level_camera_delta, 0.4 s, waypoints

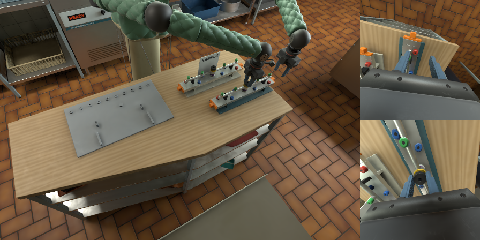R 416 820 800, 0 100 0, 33 0 -94, 31. L 604 790 865, 0 100 0, 48 0 -88, 49. Base. Camera 938, 4 84 55, 100 -5 0

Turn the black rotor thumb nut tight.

R500500499500501500513 L500500500500500500500 B500500500
